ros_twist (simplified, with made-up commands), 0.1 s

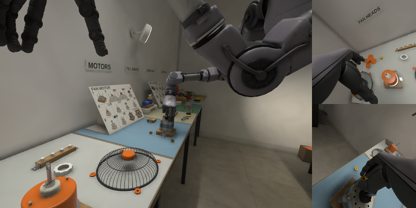R 331 -433 105, 1 0 -100, 13 99 0, 14, tips 16 34 123, 22 62 124, 5 64 125, -11 40 59, -27 38 55. L 602 157 394, 0 0 -100, -100 0 0, 96, tips 15 12 123, 26 -105 124, 5 -106 125, -16 -106 122, -40 -102 103. Base. Camera 468 399 360, -5 -98 -20, -100 4 5

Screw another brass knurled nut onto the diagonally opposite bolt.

right_twist: {linear: {x: 0.000, y: 0.000, z: 0.000}, angular: {x: -0.02, y: -0.02, z: 1.93}}
right_gripper: {position: 0.008}
right_thumb: {thumb_x: 0.002, thumb_y: 0.056, thumb_z: -0.017}
right_index: {index_x: -0.001, index_y: -0.025, index_z: -0.003}
right_middle: {middle_x: 0.000, middle_y: -0.025, middle_z: -0.006}
right_ring: {ring_x: 0.000, ring_y: 0.004, ring_z: -0.023}
right_little: {little_x: 0.000, little_y: 0.004, little_z: -0.020}
left_twist: {linear: {x: 0.000, y: 0.000, z: 0.000}, angular: {x: 0.00, y: 0.00, z: 0.00}}
left_gripper: {position: 0.096}
left_thumb: {thumb_x: 0.000, thumb_y: 0.000, thumb_z: 0.000}
left_index: {index_x: 0.000, index_y: 0.000, index_z: 0.000}
left_middle: {middle_x: 0.000, middle_y: 0.000, middle_z: 0.000}
left_ring: {ring_x: 0.000, ring_y: 0.000, ring_z: 0.000}
left_little: {little_x: 0.000, little_y: 0.000, little_z: 0.000}
cmd_vel: {linear: {x: 0.000, y: 0.000}, angular: {z: 0.00}}
